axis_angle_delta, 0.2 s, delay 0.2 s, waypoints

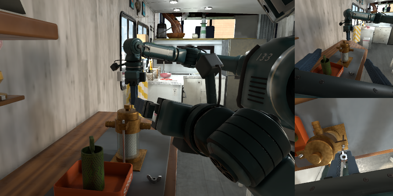R 523 -144 1131, -1 -1 -100, 11 -99 1, 17. L 323 258 1208, 52 -85 -7, -83 -49 -26, 110. Base. Camera 258 666 1316, 25 -95 -20, -97 -25 0

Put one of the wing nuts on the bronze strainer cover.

right position: 1.0 0.0 -2.7; rotation: -0.15 -0.99 0.01 0.6; gripper: 0.0
left position: 0.0 0.0 0.0
base: 0.0 0.0 0.0
